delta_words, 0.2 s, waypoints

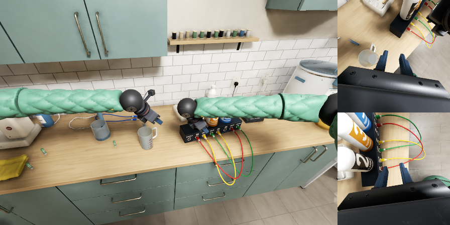R 191 548 562, 53 82 22, 37 0 -93, 32. L -56 478 550, 42 82 39, 67 1 -74, 32. Base. Head 6 38. Camera 756, 0 62 79, 100 0 0

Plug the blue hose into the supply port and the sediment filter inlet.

R down 1 away 2 tipaway 0 L down 1 away 2 tipaway 0 B514486533 E499500
